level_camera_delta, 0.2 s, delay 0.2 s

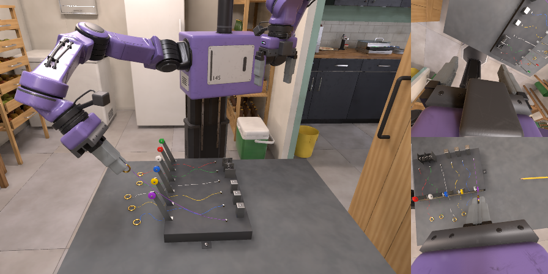R -183 320 487, 62 79 -1, 6 -7 -100, 3. L 209 195 783, 0 100 0, -93 0 -36, 94. Base. Camera 1376, 1 45 89, 100 -2 0

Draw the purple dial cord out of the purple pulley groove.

R492533475498501509497 L500500500 B500500500
